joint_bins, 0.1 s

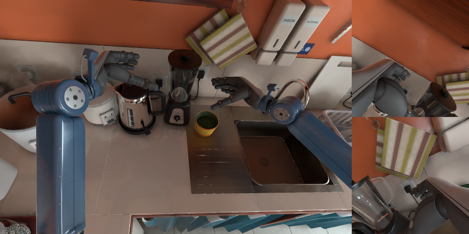R joints 43 23 -46 80 49 -30 67, 923 22 194, 17 87 -47, 98 -19 0, 136, tips 21 -15 175, 30 146 178, 6 149 178, -18 150 172, -40 147 146. L joints 25 23 7 100 51 -62 51, 867 322 337, 40 -81 -42, -89 -45 1, 136, tips 22 16 175, 30 -149 177, 5 -149 178, -18 -150 173, -40 -146 146. Torso joints 567. Camera 383 261 718, 61 -9 -79, -3 -100 9

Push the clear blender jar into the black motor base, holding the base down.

128 130 128 129 130 128 127 255 128 128 128 128 128 128 128 128 128 128 128 128 128 128 128 127 130 130 129 130 127 127 255 128 128 128 128 128 128 128 128 128 128 128 128 128 128 128 128
